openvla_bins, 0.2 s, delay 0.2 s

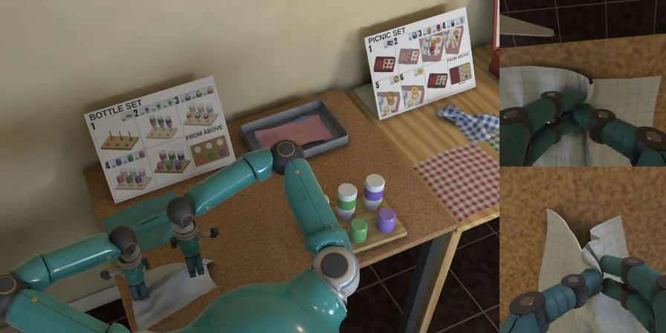R -154 268 1589, 7 68 73, 30 69 -66, 0, tips 0 7 141, 12 22 145, -12 22 145. L -299 341 1583, 5 69 73, -26 -69 67, 0, tips 0 1 140, 12 -7 144, -12 -7 144. Base. Camera 1405, -6 -68 -73

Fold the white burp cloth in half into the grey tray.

128 128 128 128 128 128 0 128 128 128 128 128 128 128 128 128 126 123 122 128 127 127 0 128 128 128 128 128 128 128 128 128 128 128 128
